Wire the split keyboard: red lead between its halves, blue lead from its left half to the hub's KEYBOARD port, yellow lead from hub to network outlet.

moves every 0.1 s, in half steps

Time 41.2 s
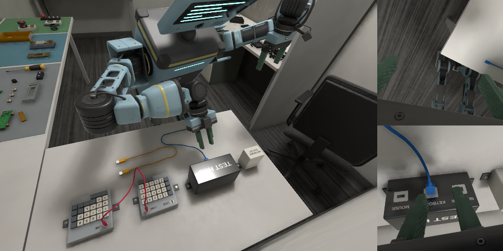C546 R525634353532585458582498557034e440584340 L586581417499600501418500443110e619557481

R501486569510440497500
R501494571507438493500
R503498569505440491500
R503506569504442488500e467514502
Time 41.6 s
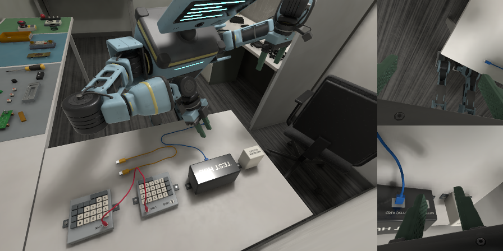C546 R526632368549585481549491587037e432586340 L586581417499600501418500443110e619557481

R503510569502442484500
R501516569500442482504
R501520567499442480500
R502526565497444477500
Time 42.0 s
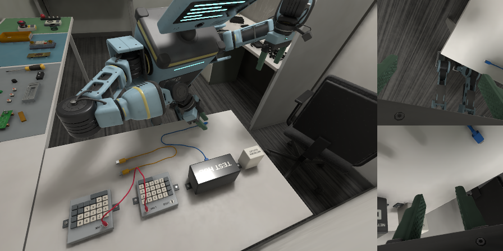C546 R527635383563578506506488599041e425592341 L586581417499600501418500443110e619557481

R502530563495446473500e477538505
R502536559496448471500e479538505
R503540555496452471500e483540504
R504542545495460473503e493536505
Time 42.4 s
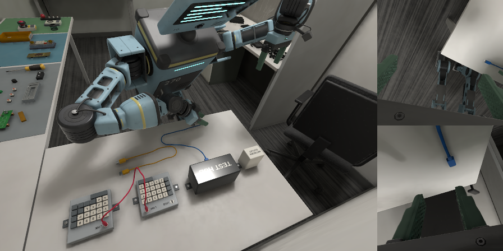C546 R527643396571564529467494594041e422600342 L586581417500600501418500443110e619557481

R506540533497472479500
R507530521498482488500
R507522511
R505512505500498498500
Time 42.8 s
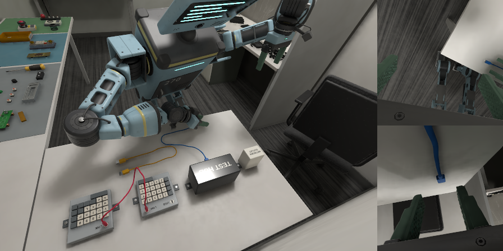C546 R529649401572558539453500588044e423605342 L587581417499600501418500443110e619557481

hold
R500500500
hold
hold
R502504502500502500481
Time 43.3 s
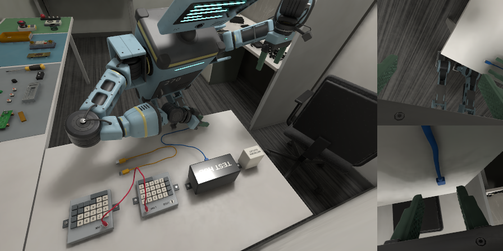C546 R529650401572557539453500588044e423606342 L587581417499600501418500443110e619557481

R503510506500504500500
R507514511500506500500
R509518511500506500500
R507516507
